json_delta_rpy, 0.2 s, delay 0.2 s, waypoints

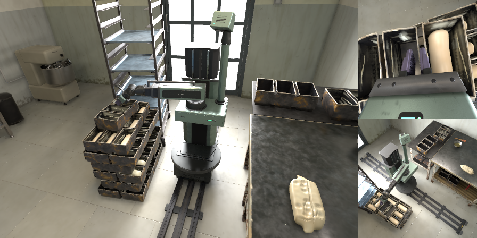R 117 -595 726, -1 -75 -66, -100 1 0, 14. Camera 1349 276 1484, -80 -25 -54, -28 96 -3

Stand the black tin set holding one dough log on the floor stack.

{"arm": {"position": {"x": -0.1, "y": 0.4, "z": 30.2}, "rotation": {"roll": 0.1, "pitch": -0.2, "yaw": 0.0}}}
